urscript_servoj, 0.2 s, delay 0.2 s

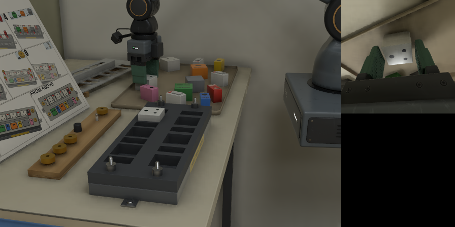R joints 11 40 93 0 46 9, 549 -92 41, 0 0 -100, -34 -94 0, 56. Torso joints 475. Base. Camera 345 1098 381, 11 -93 -35, -99 -11 -1
servoj([0.1869, 0.7026, 1.6307, 0.0026, 0.8108, 0.1593])
rq_move(104)
set_torso([0.475])
set_base([0.000, 0.000, 0.0000])

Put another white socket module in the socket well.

servoj([0.1869, 0.7038, 1.6337, 0.0027, 0.8062, 0.1591])
rq_move(212)
